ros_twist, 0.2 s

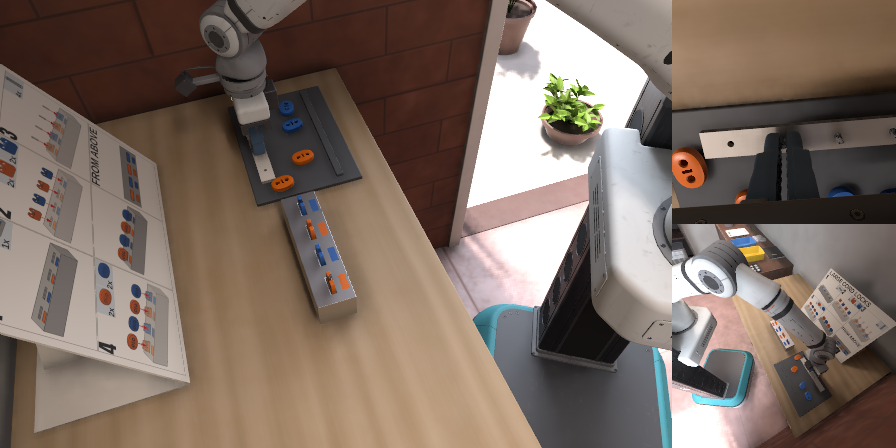R -81 -655 32, 0 0 -100, -84 -54 0, 4. Base. Camera 542 -318 664, -60 -20 -78, -26 97 -5

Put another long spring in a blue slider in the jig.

twist: {linear: {x: 0.000, y: 0.000, z: 0.030}, angular: {x: 0.00, y: 0.00, z: 0.00}}
gripper: {position: 0.000}
cmd_vel: {linear: {x: 0.000, y: 0.000}, angular: {z: 0.00}}
